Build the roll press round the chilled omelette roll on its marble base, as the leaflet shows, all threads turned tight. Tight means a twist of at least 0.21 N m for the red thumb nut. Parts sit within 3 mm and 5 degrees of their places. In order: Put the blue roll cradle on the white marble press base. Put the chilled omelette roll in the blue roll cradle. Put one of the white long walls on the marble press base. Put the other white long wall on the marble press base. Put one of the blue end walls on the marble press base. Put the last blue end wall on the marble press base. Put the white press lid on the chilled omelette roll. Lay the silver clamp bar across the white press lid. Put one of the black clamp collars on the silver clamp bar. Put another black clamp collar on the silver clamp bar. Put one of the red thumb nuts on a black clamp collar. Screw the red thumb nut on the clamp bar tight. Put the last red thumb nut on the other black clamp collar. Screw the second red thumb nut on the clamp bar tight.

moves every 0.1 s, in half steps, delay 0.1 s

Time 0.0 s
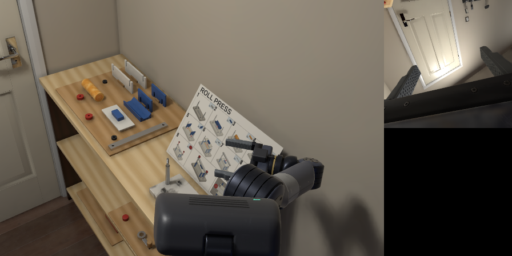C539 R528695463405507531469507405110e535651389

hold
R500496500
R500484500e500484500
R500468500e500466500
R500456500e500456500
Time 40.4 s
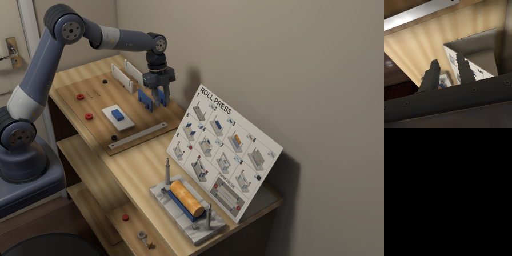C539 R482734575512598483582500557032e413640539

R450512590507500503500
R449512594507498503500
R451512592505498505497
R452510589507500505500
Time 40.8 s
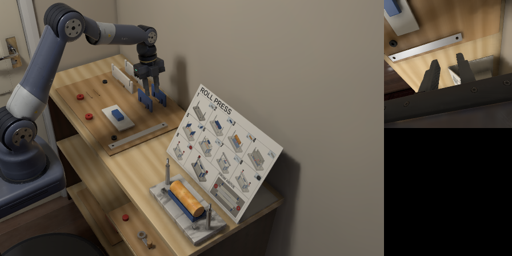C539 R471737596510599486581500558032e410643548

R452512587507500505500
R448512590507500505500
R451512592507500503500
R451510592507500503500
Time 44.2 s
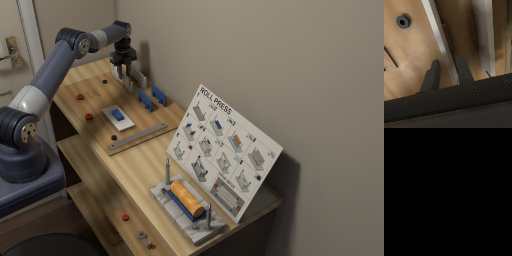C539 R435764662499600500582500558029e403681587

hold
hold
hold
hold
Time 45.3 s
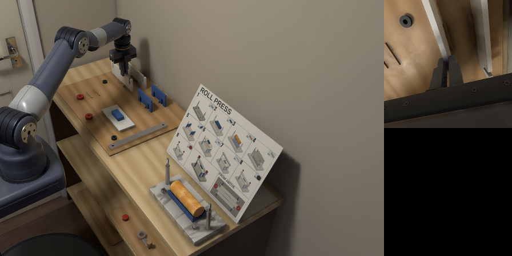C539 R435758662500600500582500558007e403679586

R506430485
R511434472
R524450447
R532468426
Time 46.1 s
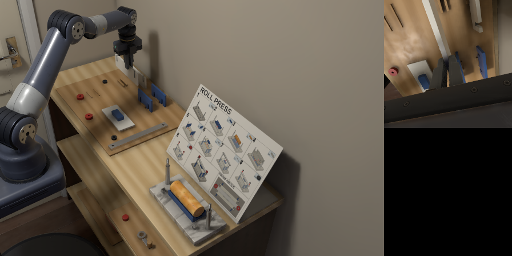C539 R445740642499600501582500558007e404657570

R544494399
R544494399
R544494399
R542494402
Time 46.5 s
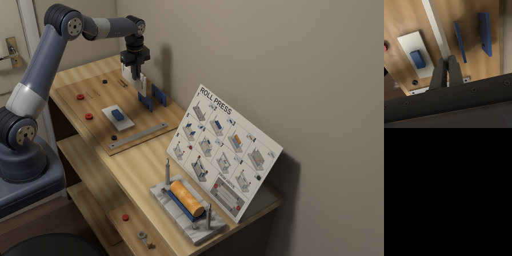C539 R455739620499600501582500558007e407647558

R542494404
R544492401
R544494401
R542494402
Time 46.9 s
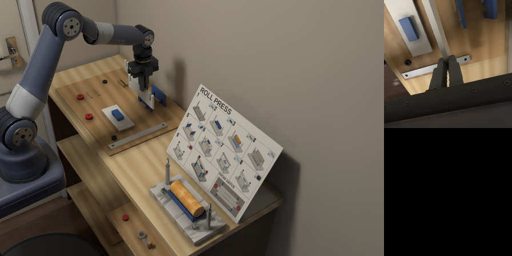C539 R465738599499600501582500558007e409641547

R542494400
R544494401
R542494404
R544496401
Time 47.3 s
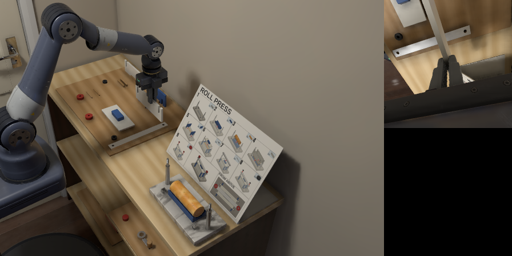C539 R474737578499600501582500558007e412638537

R542496404
R542494402
R542494404
R544496403
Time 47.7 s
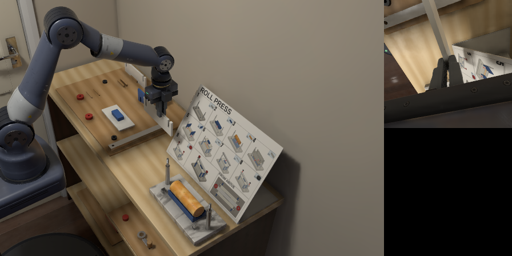C539 R484737557499600501582500558007e415638528

R544498403
R542500404
R540506404
R542508404
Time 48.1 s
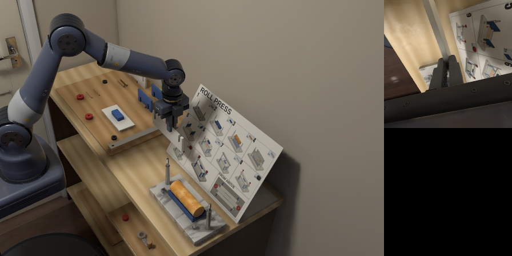C539 R494736536500600501582500558007e420639520

R544512403
R542516404
R541518406
R541520408
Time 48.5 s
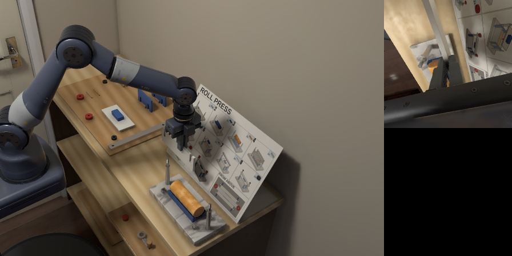C539 R503739514499600501582500558007e427644511

R543522406
R541524406500500498500
R538524414
R532524426
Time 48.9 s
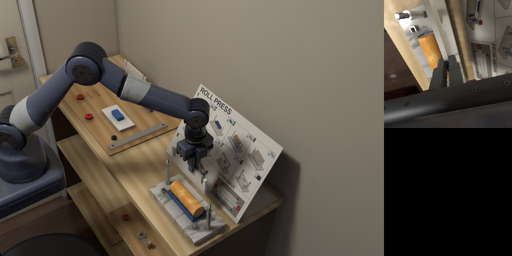C539 R513744494500600501582500558007e435652502

R519530456
R505532483
R500520498
R498506500
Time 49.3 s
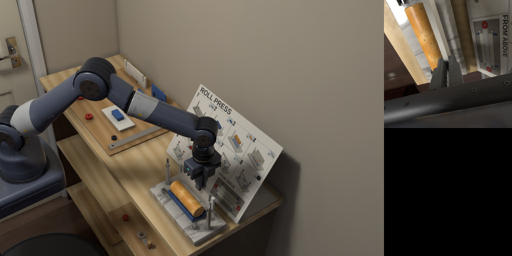C539 R518751483500600501582499558007e441659497

hold
hold
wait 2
R496496503
hold
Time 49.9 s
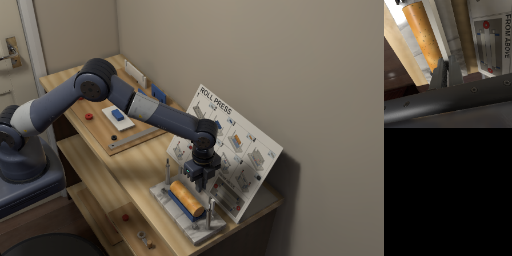C539 R518752483500600501582499558007e441659496

R496498503
hold
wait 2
R498500500
R498506500
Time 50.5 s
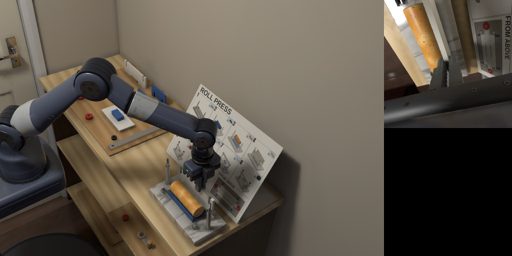C539 R517752484500600501582499558007e441659497

R498510500
R498508500
R498508500
R496508501
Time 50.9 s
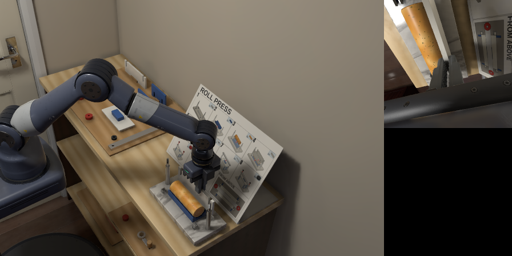C539 R517754484500600501582499558007e441659497

R496508501
R498508500
R498508500
R498504500
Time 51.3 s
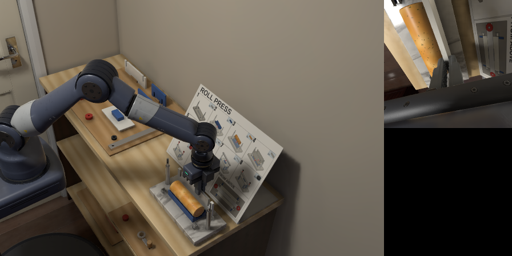C539 R517756484500600501582499558007e442660497

R498504500
R498506500
R498506500
R498506500
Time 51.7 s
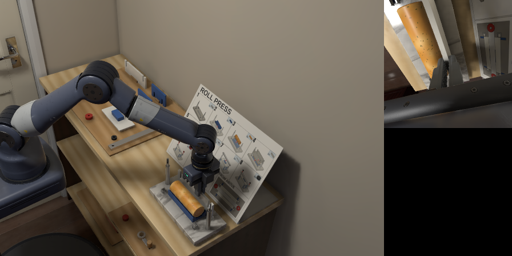C539 R517758484500600501582499558007e442661496

R498506500
R498506500
R498504500
R498504500
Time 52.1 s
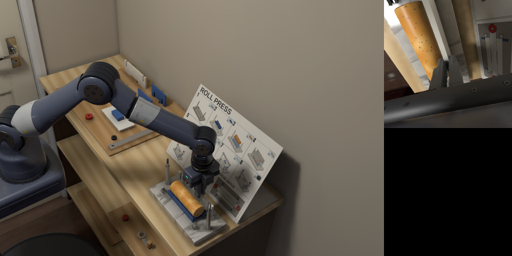C539 R517760484500600501582499558007e443662496

hold
hold
R498500500
R498500500498500500510
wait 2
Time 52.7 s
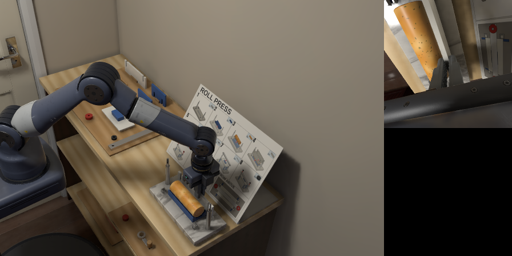C539 R517760484500600501582500558007e443662496

R498498500
R498494502
R497476507
R493458517502500500500
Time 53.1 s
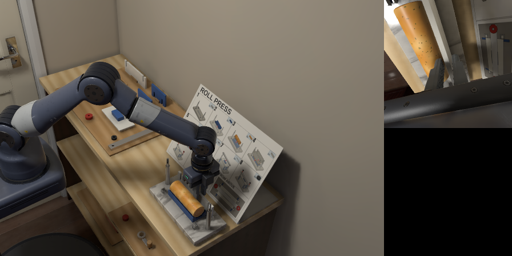C539 R517760484500600500582500558017e443662497

R481450546504500501500
R472452574507500505500
R466450589507500507500
R465450591509500507500
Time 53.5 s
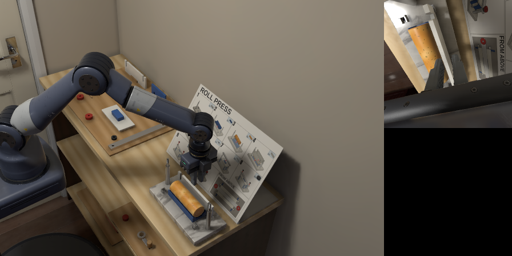C539 R514750494499600503582499558017e439655501

R463448595509500507500
R465452593509500507513
R466458597509500507500
R464464599509500507500
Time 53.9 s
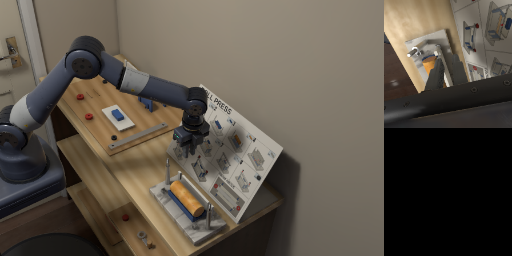C539 R507740514494599509582499558019e432648509

R462472600509500505500
R461478606509500507500
R461490606509500507500
R463498606509500507500
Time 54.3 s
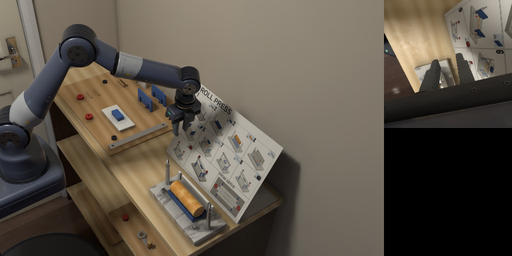C539 R499734536490598515582500558030e427644517

R462506602509500507500
R461510604509500507500
R461512606509500507500
R463512604509500505500
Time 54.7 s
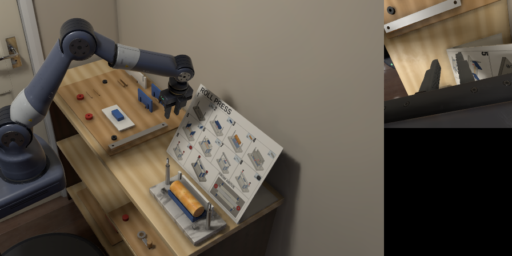C539 R491735560485597521582500558030e425644525

R463510604509500505500
R461510604509500507500
R463510604509500507500
R463512604509500505500
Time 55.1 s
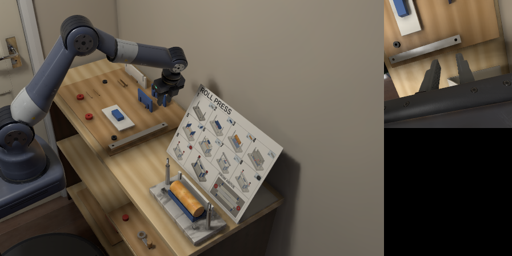C539 R483737582481594527582500558030e424646534

R463510606509500505500
R463510604509500507500
R462510602509500507500
R461510602511500506500
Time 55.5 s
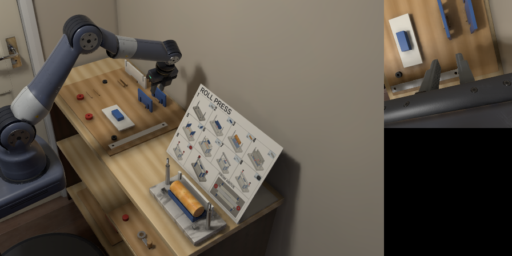C539 R475740606477592532582500558030e424650545

R462510602511500504500
R463510606509500505500
R463510604509500507500
R462510602509500507500
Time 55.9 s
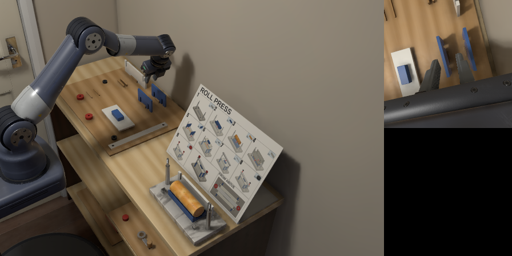C539 R467743629473588538581500558030e423657555

R464508601509500505500
R463508604509500505500
R464510599509500507500
R469512591509500507500
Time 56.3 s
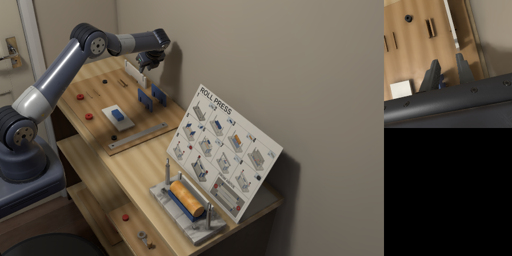C539 R459745652469585543581500558030e422668567

R477520567507500503500
R486526537504502501500
R494518513504502501500
hold
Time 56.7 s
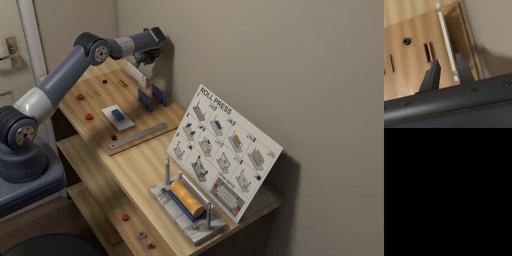C539 R453750667466582546581500558030e422680575

hold
hold
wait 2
R501498496
hold
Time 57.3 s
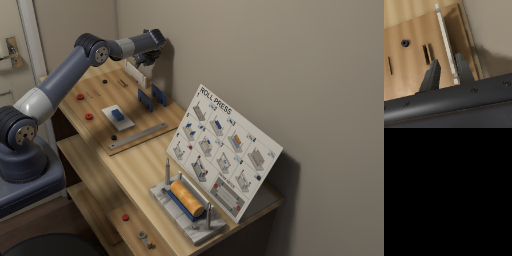C539 R453751667466581547581500558030e422681575

R501498496
hold
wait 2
R495510505
R490524512
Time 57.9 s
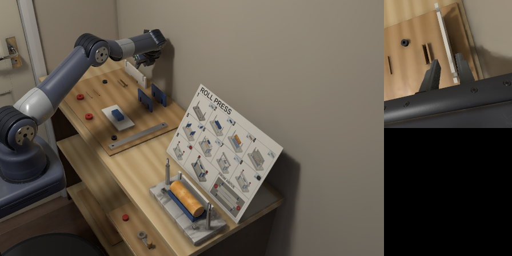C539 R454751667466581547581500558030e422681575

R485532517
R485530517
R486528515
R490524512
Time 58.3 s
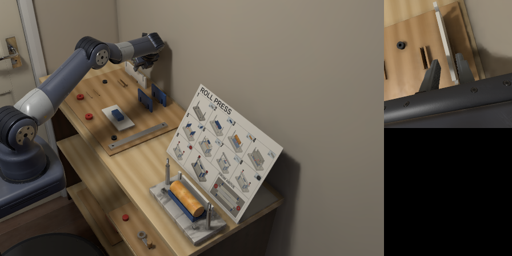C539 R451757671466581547581500558030e421686578

R491518510
R493512505
hold
R500500498
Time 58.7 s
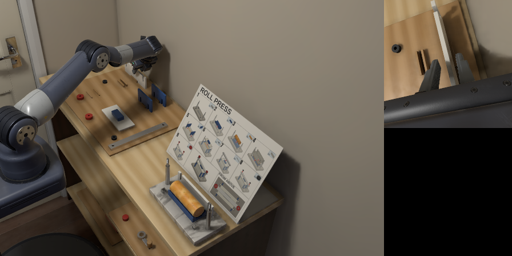C539 R449762673466581547581500558030e421689580

R500498498500500500470
hold
hold
hold
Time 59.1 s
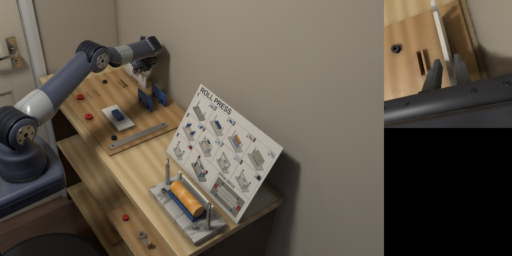C539 R449762673466581547581500558019e421690580

hold
hold
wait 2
R501472496
R502448489500504500500
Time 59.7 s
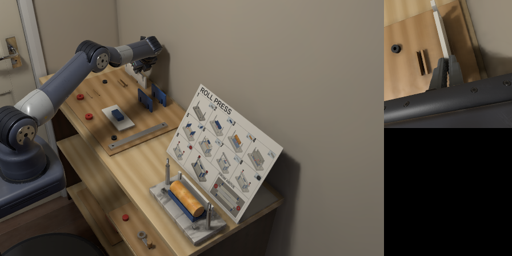C539 R449762673466581547581500558007e421690580

R506434464500518498500
R510434439500532500500
R513428419502542500500
R515430410500546500500
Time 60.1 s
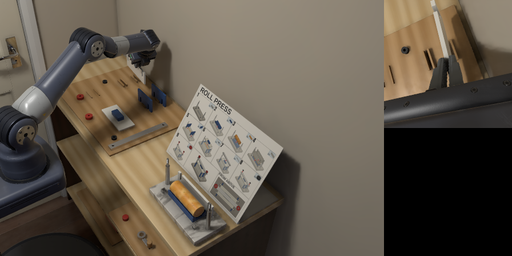C539 R450750667473582551588500547007e418672573

R516430404498548500500
R517438400498550500500
R519444395500550500500
R518450389500552500500
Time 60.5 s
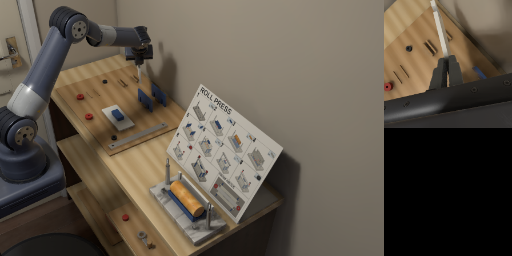C539 R454735647493581558599500512007e409647556

R517460387498550500500
R518468381498550500500
R519478383500550500500
R518484379500550500500
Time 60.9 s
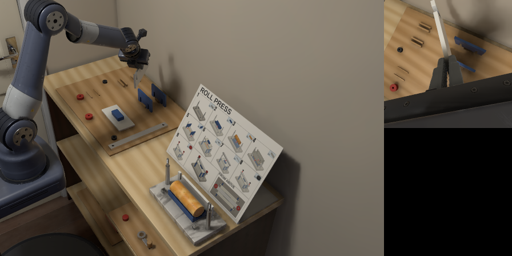C539 R458726623515581556597500474007e399633539

R516488380498548502500
R518488379498550502500
R519488375500550500500
R518488377500548500500
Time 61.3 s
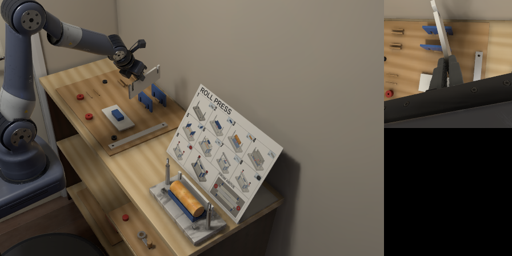C539 R462723596534582547580501440007e388626525

R517488375498550500500
R517488375498550500500
R517488375498550500500
R518488377498550500500
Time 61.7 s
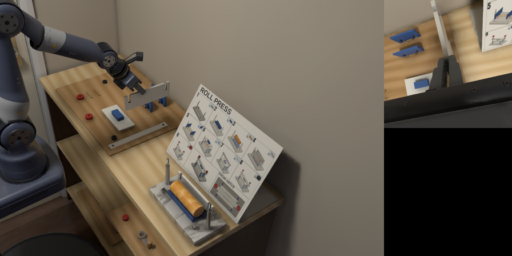C539 R466720570549581531553501415007e378624514

R517488373498552500500
R517488373498552500500
R517488375498550500500
R517490375498550500500
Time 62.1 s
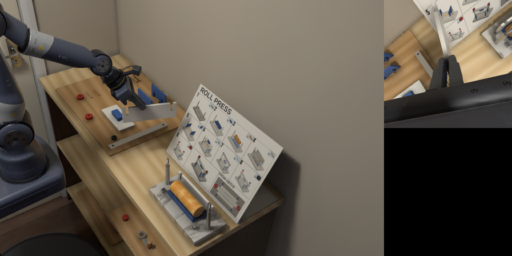C539 R469718543557582511518501402007e370623509

R522500377498552500500
R529510382498554500500
R540524392498554500500
R548538401498554500500
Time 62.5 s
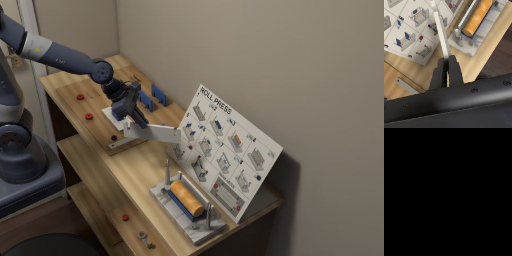C539 R473718517556582490480501402007e371623509

R558554409498554500500
R563564416500552500500
R565570426500550500500
R564572432498548500500
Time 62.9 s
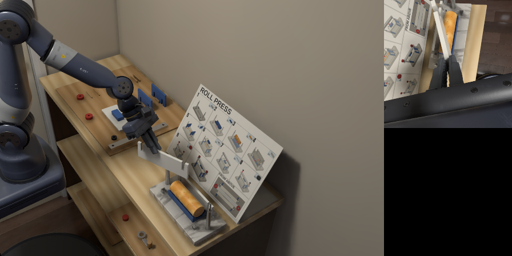C539 R484729497548582469444501417007e392626511

R559572441498544500500
R550570451498538500500
R531562470498524498500
R512548488
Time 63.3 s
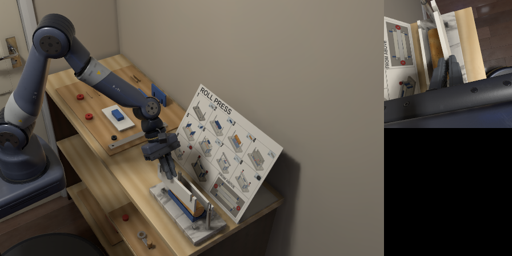C539 R496744485535583455420501439007e416636510

R502528498
hold
hold
hold
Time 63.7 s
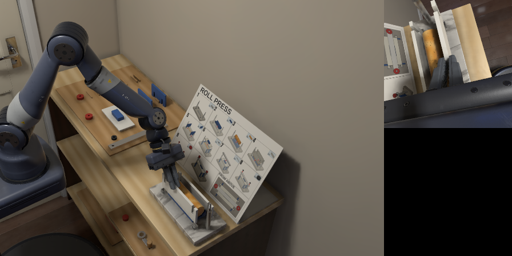C539 R498751483533582453418501442007e422640510

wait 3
R500500502
hold
hold
R498498498
hold
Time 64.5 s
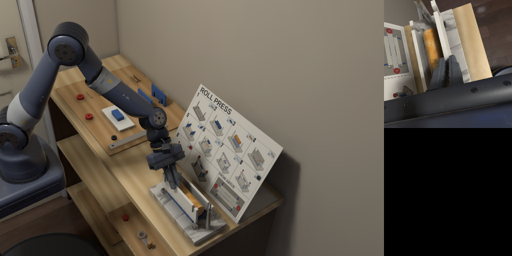C539 R498751484533582453418501442007e422640510

R498502500
R498508500
R498510500
R498510500
